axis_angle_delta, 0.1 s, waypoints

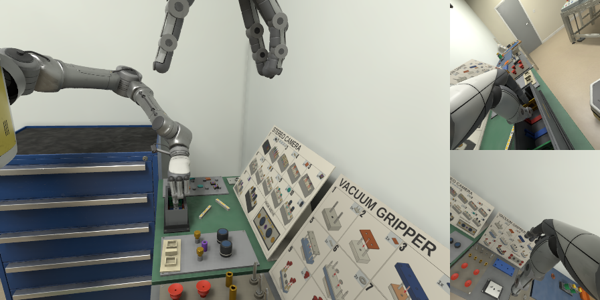R 569 -335 499, 0 0 -100, 100 0 0, 104, tips 9 -10 133, 25 112 135, 7 113 135, -11 113 131. L 528 132 55, 0 -21 -98, 0 98 -21, 3, tips 16 -37 134, 17 -65 135, 7 -49 76, -11 -43 70. Base. Camera 516 -672 509, 19 93 -32, 98 -18 4

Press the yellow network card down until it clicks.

right position: 0.0 0.0 0.0
left position: 0.0 -0.1 -1.2; rotation: 0.68 -0.54 0.49 0.4; gripper: 0.3; thumb: 0.0 -0.1 0.0; index: 0.0 0.0 0.0; middle: 0.0 0.0 0.3; ring: 0.0 0.0 0.0
base: 0.1 0.0 0.0
